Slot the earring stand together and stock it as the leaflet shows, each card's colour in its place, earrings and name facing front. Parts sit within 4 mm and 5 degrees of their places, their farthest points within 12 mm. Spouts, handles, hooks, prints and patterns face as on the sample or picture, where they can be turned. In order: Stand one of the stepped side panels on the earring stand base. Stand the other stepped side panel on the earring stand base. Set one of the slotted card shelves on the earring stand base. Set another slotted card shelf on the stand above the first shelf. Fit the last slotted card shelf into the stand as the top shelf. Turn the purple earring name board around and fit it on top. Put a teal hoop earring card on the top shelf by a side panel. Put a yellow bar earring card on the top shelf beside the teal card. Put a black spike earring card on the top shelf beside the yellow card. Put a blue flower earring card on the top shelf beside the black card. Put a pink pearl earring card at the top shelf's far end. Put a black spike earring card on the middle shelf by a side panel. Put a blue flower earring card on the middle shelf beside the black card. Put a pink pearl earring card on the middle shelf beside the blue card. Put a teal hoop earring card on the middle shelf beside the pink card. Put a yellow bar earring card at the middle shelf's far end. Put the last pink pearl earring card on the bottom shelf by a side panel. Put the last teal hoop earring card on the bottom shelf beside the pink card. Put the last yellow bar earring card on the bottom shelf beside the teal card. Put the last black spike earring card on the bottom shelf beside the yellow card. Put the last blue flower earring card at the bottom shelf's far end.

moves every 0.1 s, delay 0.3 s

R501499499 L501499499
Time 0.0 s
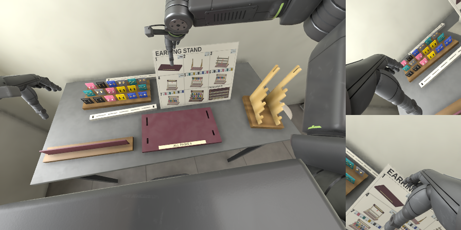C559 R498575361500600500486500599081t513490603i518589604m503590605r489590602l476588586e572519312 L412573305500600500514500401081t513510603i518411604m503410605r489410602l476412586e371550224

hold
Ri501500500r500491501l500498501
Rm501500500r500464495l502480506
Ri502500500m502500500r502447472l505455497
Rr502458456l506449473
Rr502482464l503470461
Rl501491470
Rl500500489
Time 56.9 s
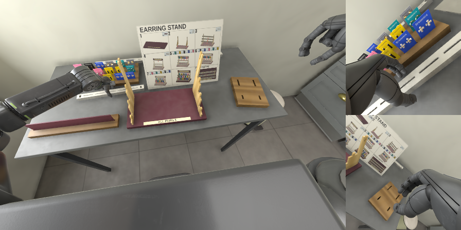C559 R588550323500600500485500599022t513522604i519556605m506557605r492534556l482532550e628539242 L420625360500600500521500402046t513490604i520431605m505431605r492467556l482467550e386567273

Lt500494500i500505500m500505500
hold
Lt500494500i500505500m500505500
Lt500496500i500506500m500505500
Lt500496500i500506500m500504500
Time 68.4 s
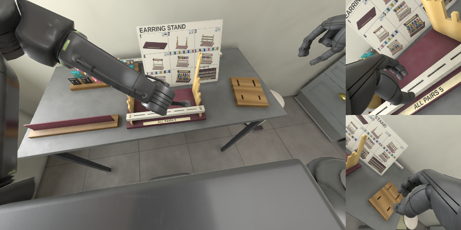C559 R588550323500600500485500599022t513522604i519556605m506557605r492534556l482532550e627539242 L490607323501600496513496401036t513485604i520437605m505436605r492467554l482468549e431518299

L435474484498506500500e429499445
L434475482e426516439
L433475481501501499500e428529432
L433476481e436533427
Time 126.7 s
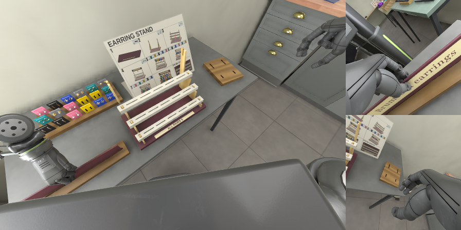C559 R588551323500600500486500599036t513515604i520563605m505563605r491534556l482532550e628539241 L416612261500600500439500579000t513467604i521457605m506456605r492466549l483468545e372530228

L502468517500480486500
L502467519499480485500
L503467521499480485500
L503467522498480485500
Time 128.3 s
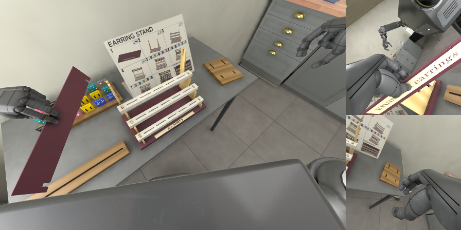C559 R588551323500600500486500599036t513515604i520563605m505563605r491534556l482532550e628539241 L424569291544589512410544500000t513467604i521457605m506456605r492466549l483468545e373533216

L516472531492477498500e495522519
L517474530491477499500
L518475530492476500500
L519477529492476500500
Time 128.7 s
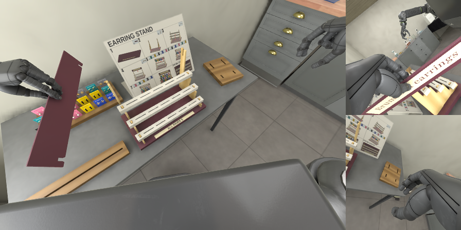C559 R588551323500600500486500599036t513515604i520563605m505563605r491534556l482532550e628539241 L428559302544588515416547473000t513467604i521457605m506456605r492466549l483468545e371539220

L520478529492476501500
L521480528491476502500
L522481527491476503500
L523483525491476503500
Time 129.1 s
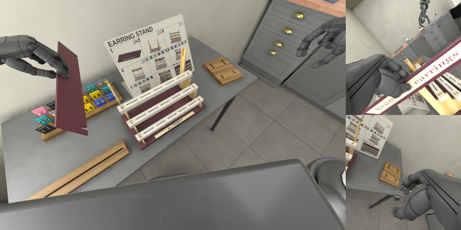C559 R588551323500600500486500599036t513515604i520563605m505563605r491534556l482532550e628539241 L434552312540590516426542448000t513467604i521457605m506456605r492466549l483468545e370552231

L524485524492476503500e512489547
L525487523492476504500e512480543
L525489522492476505500e513473541
L525491521492477505500e516467537
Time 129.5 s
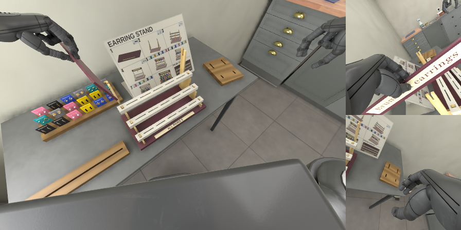C559 R588551322500600500486500599036t513515604i520563605m505563605r491534556l482532550e628539241 L441546321533593515441533426000t513467604i521457605m506456605r492466549l483468545e373557249

L525493520492477505500e518463535
L525495519493476505500e520460532
L526497518493476505500e523455529
L526498517493476505500e525447523
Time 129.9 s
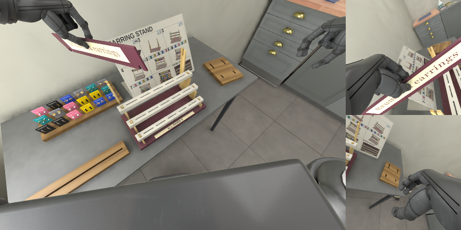C559 R588551322500600500486500599036t513515604i520563605m505563605r491534556l482532550e628539241 L449543328525596513462523410000t513467604i521457605m506456605r492466549l483468545e377549263

L526500516493477505500e528442518
L526501514493476505500e532439514
L526503514494476505500e538440512
L526505513495476505500e544442511
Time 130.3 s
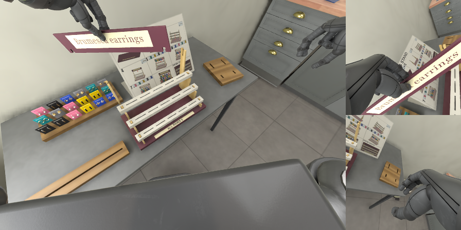C559 R588551322500600500486500599036t513515604i520563605m505563605r491534556l482532550e627539241 L458542334517598510486512402000t513467604i521457605m506456605r492466549l483468545e385535273

L526506512495476505500e549446510
L526508511495476505500e553451509
L525511510496476505500e557457509
L524514509497476504500e558465508
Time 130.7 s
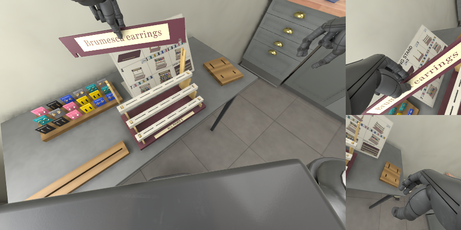C559 R588551322500600500486500599036t513515604i520563605m505563605r491534556l482532550e627539241 L467543339509599506512504401000t513467604i521457605m506456605r492466549l483468545e396515277

L522517507497477504500e557472508
L519519505498479503500e552479506
L514521504499482502500e545485505
L509520502499486502500e534491503
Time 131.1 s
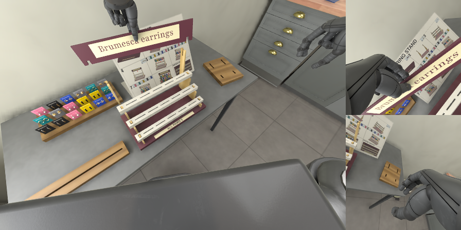C559 R588551322500600500486500599036t513515604i520563605m505563605r491534556l482532550e627539241 L475547342503600502538501408000t513467604i521457605m506456605r492466549l483468545e414501280

L505517500500490501500e524495503
L502511499e515497502
hold
hold
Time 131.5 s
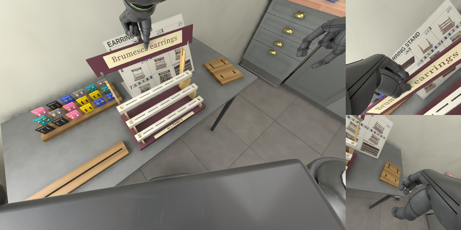C559 R588551322500600500486500599036t513515604i520563605m505563605r491534556l482532550e627539241 L479554344500600500556500417000t513467604i521457605m506456605r492466549l483468545e429495282

hold
hold
L499501499501498501500
L498502498502497503500e511495497
L498502498503496504500
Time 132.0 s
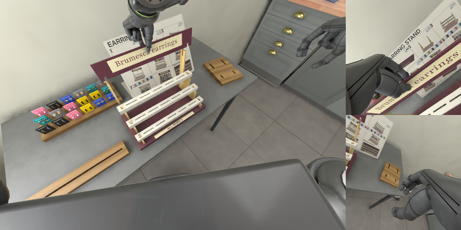C559 R588551322499600500486500599036t513515604i520563605m505563605r491534556l482532550e627539241 L480557344500600500558500419000t513467604i521457605m506456605r492466549l483468545e433494282

L498502498503495505500e518491494
L498504498503496504500e518492495
L498505498502497503500e517493495
hold
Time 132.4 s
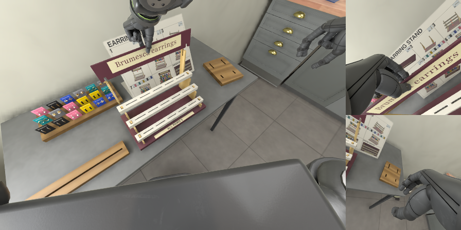C559 R588551322499600500486500599036t513515604i520563605m505563605r491534556l482532550e627539241 L480557344497600502560503420000t513467604i521457605m506456605r492466549l483468545e435493281

L498502498
hold
hold
hold
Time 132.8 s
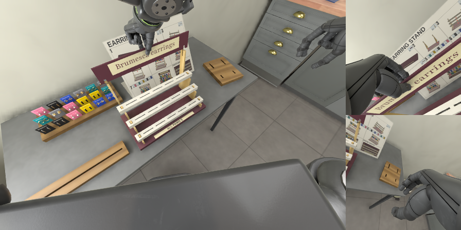C559 R588551322499600500486500599036t513515604i520563605m505563605r491534556l482532550e627539241 L479559344493600504563508423000t513467604i521457605m506456605r492466549l483468545e440490280

hold
L500500499
L500501499501499500500
L499503499
L499505499
L499506499500500500500
hold
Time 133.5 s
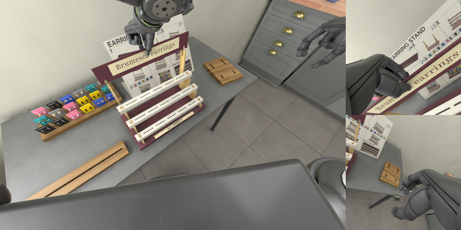C559 R588551322499600500486500599036t513515604i520563605m505563605r491534556l482532550e627539241 L479559344493600504564508423000t513467604i521457605m506456605r492466549l483468545e440490280

L499502499
hold
hold
hold
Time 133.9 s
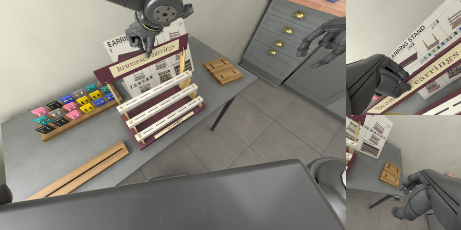C559 R588551322499600500486500599036t513515604i520563605m505563605r491534556l482532550e627539241 L479561344493600505564508424000t513467604i521457605m506456605r492466549l483468545e441491280

hold
L499504499
L499507499
L499511499
L499512498
L499512498
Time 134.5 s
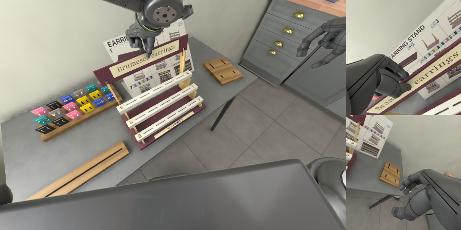C559 R588551322499600500486500599036t513515604i520563605m505563605r491534556l482532550e627539241 L479561344493600505564508424000t513467604i521457605m506456605r492466549l483468545e441491281

L499512499
L500513499
L500512499
L499511498
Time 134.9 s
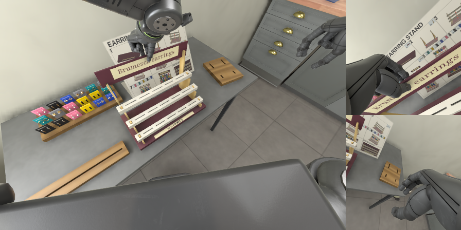C559 R588551322499600500486500599036t513515604i520563605m505563605r491534556l482532550e627539241 L479565344493600505564508424000t512467604i521457605m506456605r492466549l483468545e441492282

L499510498
L499509498
L499509498
L499509498
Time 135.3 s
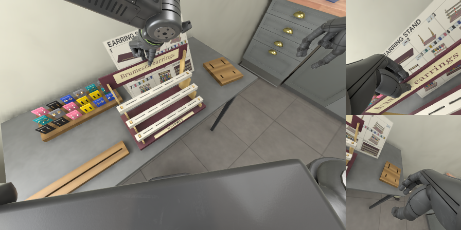C559 R588551322499600500486500599036t513515604i520563605m505563605r491534556l482532550e627539241 L479569344493600505564508424000t512467604i521457605m506456605r492466549l483468545e442494284

hold
hold
hold
Lt502486494i497507497m499508496l500500501
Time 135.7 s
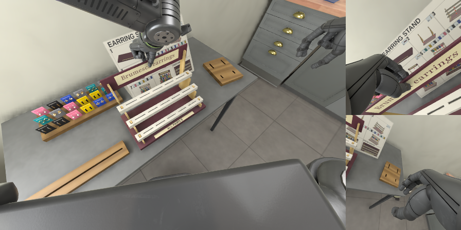C559 R588551322499600500486499599036t513515604i520563605m505563605r491534556l482532550e627539241 L479570344493600506564509424000t512466604i521457605m506455605r492466549l483468545e442494285

L499507499t500500501i500501500m500501500l500500501
L499506499t500501500i500499500m500499500l500500499
L499502499t500501500i500499500m500499500l500500499
L499498499t500501499i500498499m500498499e504498498
L499497498t501502500i500497500m500497500e504497498
L499497499t501508500i500490500m500491500r500500502l500500502e503498499
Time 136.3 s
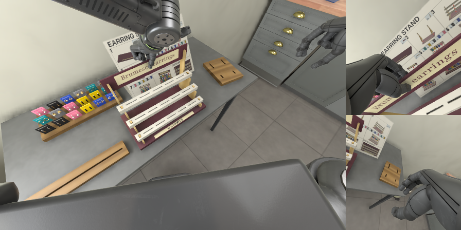C559 R588551322499600500486500599036t513515604i520563605m505563605r491534556l482532550e627539241 L479572344493600505564508424001t512468604i522455606m506454606r492466549l483468546e442495285

Lm499492500
Lt500505500i499494500r500499504l500500502
L499498499r500500503l500499503
L500493499i499499500r499500503
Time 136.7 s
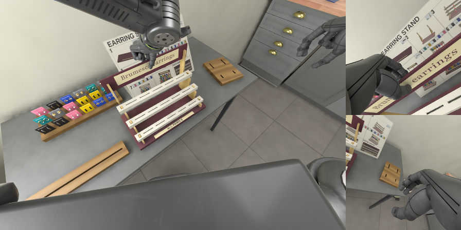C559 R588551322499600500486500599036t513515604i520563605m505563605r491534556l482532550e627539241 L479571344493600505564508424009t513472604i522451605m506450605r492466549l482468545e443494284

L500486499l500499502
L499481499r500500502
L499478499l500500501
L499475499r500500501
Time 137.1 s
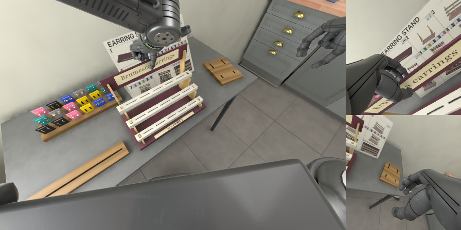C559 R588551322499600500486500599036t513515604i520563605m505563605r491534556l482532550e627539241 L479571344493600505564508424020t513477604i521445605m505444605r492466553l482468549e443494284

L499473499
L499474499
L499478499
L499486499
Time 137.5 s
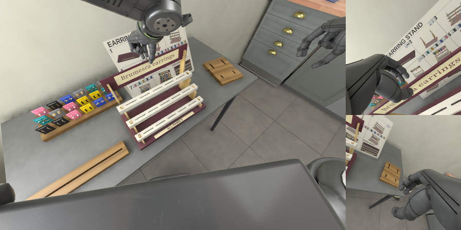C559 R588551322499600500486500599036t513515604i520563605m505563605r491534556l482532550e627539241 L479564344493600505564508424020t513477604i520444605m505444605r492466555l482467550e441492282

L499492499
L499497499
hold
hold
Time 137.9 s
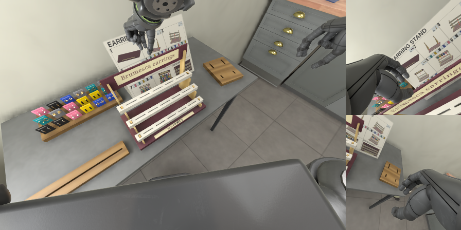C559 R588551322499600500486500599036t513515604i520563605m505563605r491534556l482532550e627539241 L479557344493600505564508424020t513477604i520444605m505444605r492466555l482467550e440490280

hold
R499497499 L499497498e503497499
R499493499e500495501 L499493499e503493499
R499488499e500490501 L499488499e503488499
R499482498e500484501 L499483499e502483500
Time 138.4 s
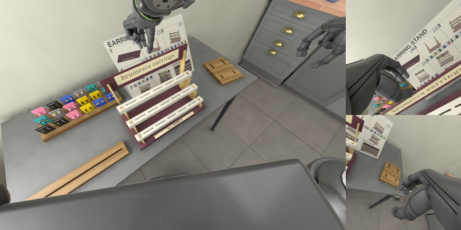C559 R588551322499600500486500599036t513515604i520563605m505563605r491534556l482532550e627539241 L479556344493600505564508424020t513477604i520444605m505444605r492466555l482467550e440490279

R499477498e500479501 L499477498e501478500
R499471499e500475502 L499472498e500475500
R499467499e500474504 L499467498e500473499
R499468499e500474504 L499469499e500473500
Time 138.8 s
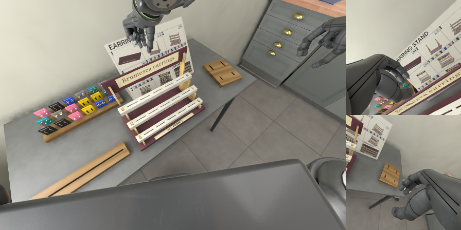C559 R588551322499600500486500599036t513515604i520563605m505563605r491534556l482532550e627540241 L479556344493600505564508424020t513477604i520444605m505444605r492466555l482467550e440490279

R499470499e500474502 L499470499e501473500
R499472499e500473501 L499472499e501474501
R499473499e500474500 L499473499e501474501
R499473498e500474500 L499473498e501474501
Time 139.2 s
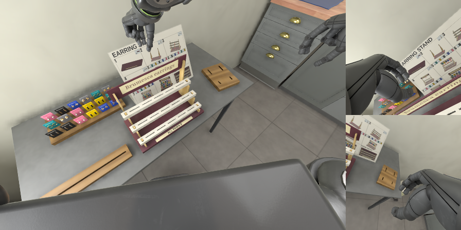C559 R588549322499600500486500599036t513515604i520563605m505563605r491534556l482532550e627539242 L479554344493600505564508424020t513477604i520444605m505444605r492466555l482467550e440489278

R499473498e500474500 L499474498e501474501
R499472498e500473500 L499473498e501474501
R499473499e500473500 L499473499e501474501
R499473499e500473500 L499473499e501474501
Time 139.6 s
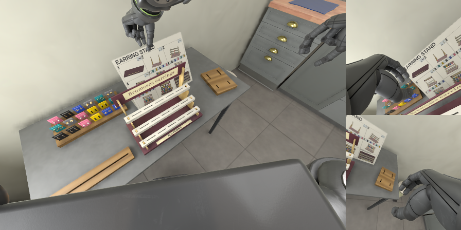C559 R588549322499600500486500599036t513515604i520563605m505563605r491534556l482532550e627539242 L479554344493600505564508424020t513477604i520444605m505444605r492466555l482467550e440489278

R499472499e500473501 L499473499e501474501
R499473499e500474501 L499473499e501474501
R499473498e500474500 L499473498e501474501
R499472498e500473500 L499472498e501474501
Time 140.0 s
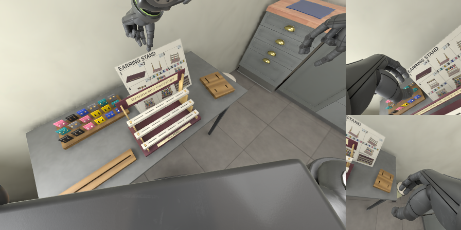C559 R588549322499600500486500599036t513515604i520563605m505563605r491534556l482532550e627540242 L479554344493600505564508424020t513477604i520444605m505444605r492466555l482467550e440490278

R499472498e500473500 L499473498e501474501
R499473499e500473500 L499474499e501474501
R499473499e500474501 L499474499e501474501
R499473499e500474501 L499473499e501474501
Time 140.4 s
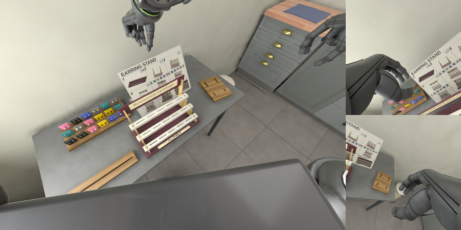C559 R588549322499600500486500599036t513515604i520563605m505563605r491534556l482532550e627540242 L479554344493600505564508424020t513477604i520444605m505444605r492466555l482467550e440490278

R498473499e500474501 L499472499e501474501
R498473498e500473500 L499473498e501474501
R499473498e500473500 L499473498e501474501
R499472498e500473500 L499473498e501474501
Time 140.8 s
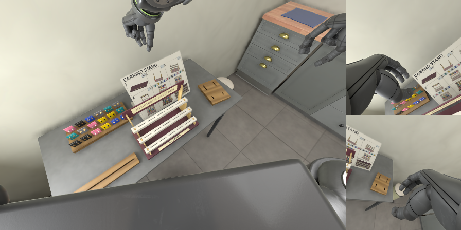C559 R588549322499600500486500599036t513515604i520563605m505563605r491534556l482532550e627540242 L479554344493600505564508424020t513477604i520444605m505444605r492466555l482467550e440490278

R499472498e500474501 L499473498e501474501
R499472499e500474501 L499473499e501474501
R499473499e500474500 L498473499e501474501
R499476499e500473499 L498475499e501474502
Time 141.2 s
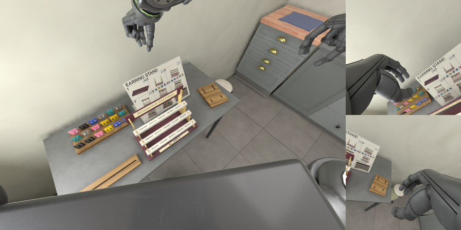C559 R588549322499600500486500599036t513515604i520563605m505563605r491534556l482532550e627540242 L479554344493600505564508424020t513477604i520444605m505444605r492466555l482467550e440490278

R499480498e500473496 L499480498e502475503
R499485498e500479496 L499485498e502482503
R499490498e500487498 L499491498e502490502
hold
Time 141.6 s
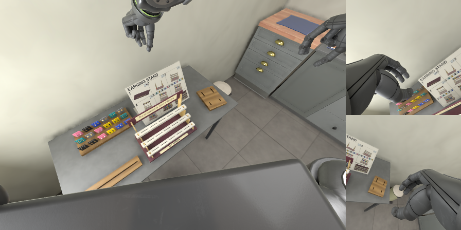C559 R588550322499600500486500599036t513515604i520563605m505563605r491534556l482532550e627539242 L479555344493600505564508424020t513477604i520444605m505444605r492466555l482467550e440489278

hold
hold
hold
B504496503
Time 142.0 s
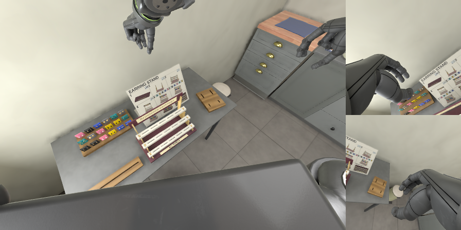C559 R588551322499600500486500599036t513515604i520563605m505563605r491534556l482532550e627539241 L479556344493600505564508424020t513477604i520444605m505444605r492466555l482467550e440490279

B514486511
B525475519
B532467525
R505504509 B534465526
B531469524
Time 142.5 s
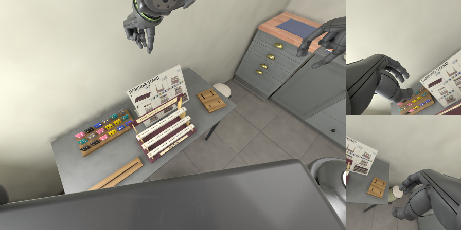C559 R588551322500600501486499599036t513515604i520563605m505563605r491534556l482532550e629539244 L479556344493600505564508424020t513477604i520444605m505444605r492466555l482467550e442490281

B522477517
B510489508
hold
hold
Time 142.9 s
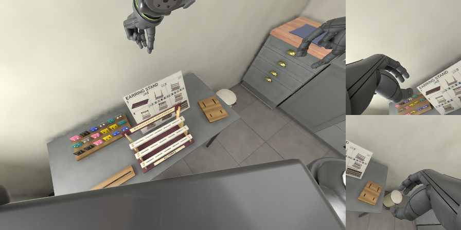C559 R588552322499600500486500599036t513515604i520563605m505563605r491534556l482532550e625539239 L479557344492600504564508424020t513477604i520444605m505444605r492466555l482467550e439490277

hold
hold
R506504509
hold
